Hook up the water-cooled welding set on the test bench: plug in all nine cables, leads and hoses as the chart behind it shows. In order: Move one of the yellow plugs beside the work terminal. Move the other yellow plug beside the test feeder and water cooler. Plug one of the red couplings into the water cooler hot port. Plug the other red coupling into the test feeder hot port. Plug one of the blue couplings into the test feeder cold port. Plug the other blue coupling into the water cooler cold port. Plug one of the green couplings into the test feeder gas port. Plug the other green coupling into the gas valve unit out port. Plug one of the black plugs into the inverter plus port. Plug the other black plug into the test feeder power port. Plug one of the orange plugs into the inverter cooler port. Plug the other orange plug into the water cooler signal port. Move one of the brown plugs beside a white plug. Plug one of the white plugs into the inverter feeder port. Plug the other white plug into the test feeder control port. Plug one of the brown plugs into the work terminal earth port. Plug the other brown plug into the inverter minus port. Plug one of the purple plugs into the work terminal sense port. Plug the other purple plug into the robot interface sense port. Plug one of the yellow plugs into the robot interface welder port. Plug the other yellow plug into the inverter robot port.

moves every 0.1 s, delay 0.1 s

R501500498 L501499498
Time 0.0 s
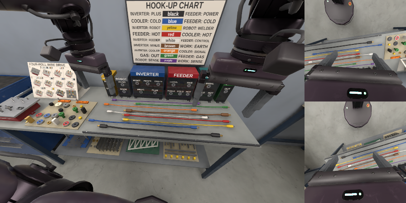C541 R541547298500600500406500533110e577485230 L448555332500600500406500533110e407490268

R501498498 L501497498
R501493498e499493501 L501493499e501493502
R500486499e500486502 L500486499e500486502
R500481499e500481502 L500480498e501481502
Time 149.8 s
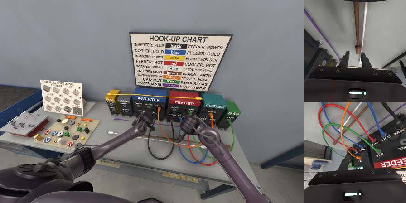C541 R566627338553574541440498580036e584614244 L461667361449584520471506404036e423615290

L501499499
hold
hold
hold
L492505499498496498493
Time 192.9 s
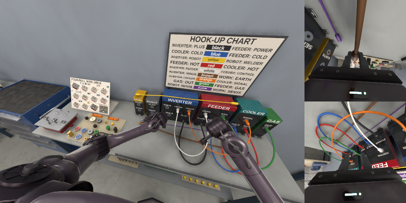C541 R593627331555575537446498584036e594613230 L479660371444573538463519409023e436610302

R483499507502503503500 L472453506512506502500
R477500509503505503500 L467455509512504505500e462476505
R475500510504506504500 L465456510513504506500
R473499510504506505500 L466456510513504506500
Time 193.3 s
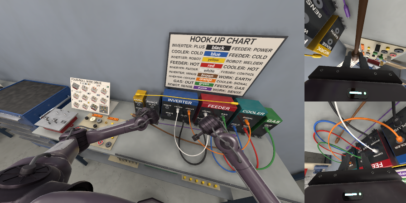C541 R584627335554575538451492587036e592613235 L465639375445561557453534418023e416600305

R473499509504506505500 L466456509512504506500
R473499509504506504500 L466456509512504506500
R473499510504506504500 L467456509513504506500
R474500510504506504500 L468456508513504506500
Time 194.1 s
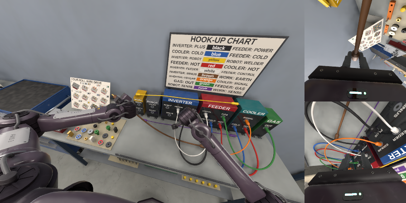C541 R563627344551578537468477592036e584611252 L439605383446528580438550440023e389569300

L501498499
R501500499500500500500
L501499498
R500499498
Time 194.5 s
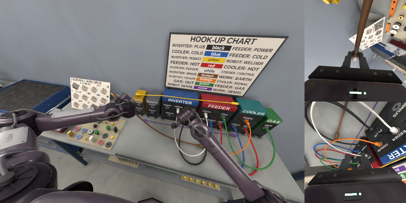C541 R563628345551578537469477592036e584610252 L439604383446528579438550440023e389569301

hold
R502499497 L502498497
hold
hold
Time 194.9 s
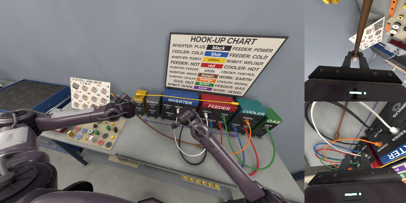C541 R563627344551578537469477592036e584610252 L439604383446528579438550440023e389569301

L501499499
hold
B500502500
B501509500
B501520500
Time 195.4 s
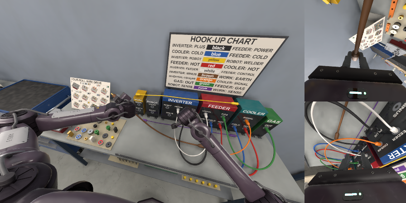C541 R563627344551578537469477592036e584611252 L439604383446528579438550440023e389569301

B501531500
B502541500
B503547500
B503551500
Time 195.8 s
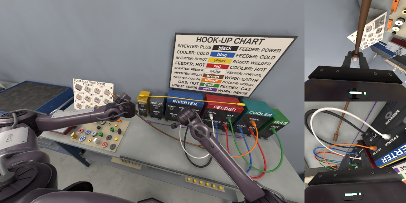C541 R562628345550578537469477592036e582610253 L438604383445527579438550440023e387569301

B502552500
R502500498 B502550500
B502546500
B502540500
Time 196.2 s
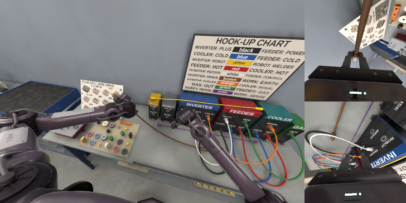C541 R563627344551578537469477592036e585610251 L439604383446528579438550440023e390569300

B502532500
B502522500
B501511500
hold
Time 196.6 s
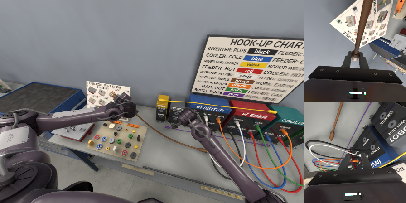C541 R564627344551578537469477592036e586611251 L440604383446528579438550440023e391569300

hold
hold
hold
hold
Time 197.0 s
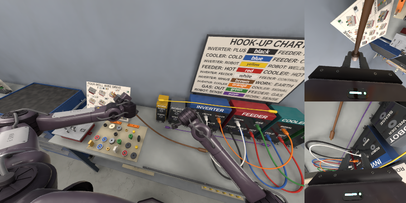C541 R563628344551578537469477592036e584611252 L439604383446527579438550440023e389569301

hold
hold
hold
hold
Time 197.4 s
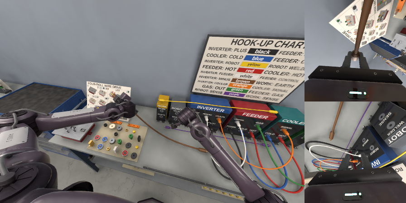C541 R563627344551578537469477592036e585610251 L439604383446528579438550440023e390569301

hold
hold
R500500498 L498498498
R505504496501503501500 L489489495500497501500
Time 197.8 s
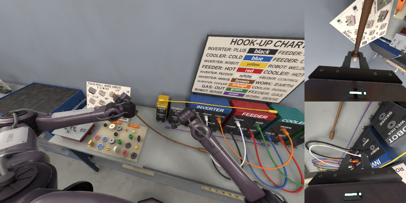C541 R563628344551578537469477592036e584611252 L439604383446528579438550440023e389569301

R511510492501506501500 L481479492500493503500
R514521490500509501500 L480474490500491503500
R513532491498512501500 L481473490501491502500
R507539494496514501500 L489479493502495499500
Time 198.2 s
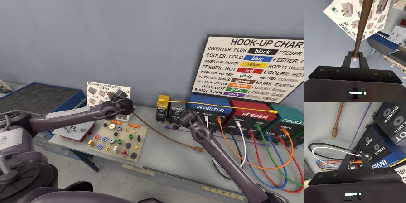C541 R568635341553579531480477595036e586611249 L431595380437526573443548434023e386568298

R501542497493515500500 L498486496504499497500
R498545499492514499500 L502490497504500496500
R497546499492513499500 L504491498504500496500
R498541498493512499500 L505493497504500496500
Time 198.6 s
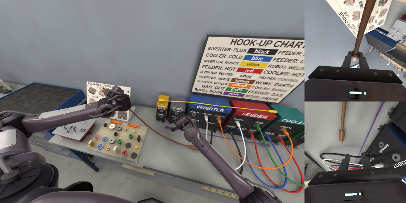C541 R568652341558580512499486599036e580612254 L429590379436525573446553434023e385567296

R498532497495510500500 L505494497503500497500
R499516497 L503495497
R501503498
R501499498500500500500
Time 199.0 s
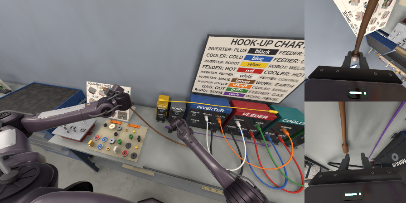C541 R567666340559580497513494599036e571612258 L431588378437525573449558436023e385566296

hold
hold
hold
hold
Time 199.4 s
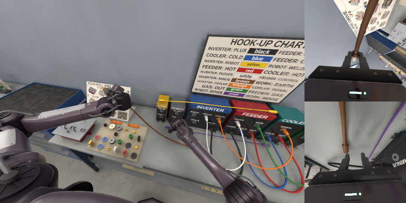C541 R567666340560580497513494599036e571612259 L431588379437525574449558436023e385566296

R501499500
hold
hold
hold
R503505490498504498495
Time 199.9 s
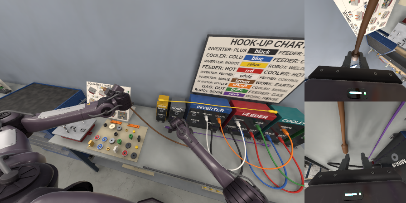C541 R567666341560580497513494599036e571611259 L431588378437525574449558436023e385566296

R505510481496508496500
R505512478495510495500
R505512479496509495500
R505515486497505497500
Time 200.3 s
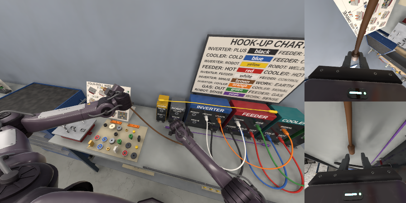C541 R569671333563576485525499597035e569612259 L431588378437525574449558436023e385566297

R506518493
R504515497
R502511499
R500505499501500500500
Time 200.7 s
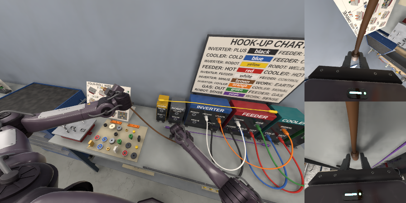C541 R571678331564574481527500596031e567612259 L431588378437525573449558436023e385566296

hold
hold
R501500498500500500469
hold
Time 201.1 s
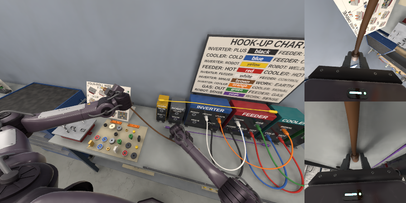C541 R571679331564574482527500596031e567613259 L431588378437525574449558436023e385566297

hold
hold
R501499499
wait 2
R501486501502495501500 L503498497497503500500
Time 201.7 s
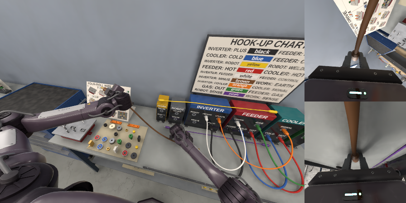C541 R571679331564574482527500596023e567612259 L431588379437525574449558436023e385566297

R500471503503489501500 L505498496494505501500
R500461504504486501500 L506497493492507502500
R500456506505484502500 L507497493490508502500
R500454507505483502500 L507498493489509502500
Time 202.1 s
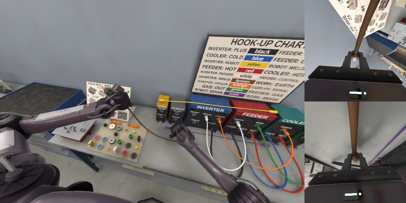C541 R570668333565576494513496599023e575612255 L432588377442530575443551436023e384567295

R499454507505483501500 L507499494489509502500
R499454507505482501500 L508500494489508503500
R499454506505482502500 L510501493489508503500
R501456503504483501500e510501488 L514503491489509503500
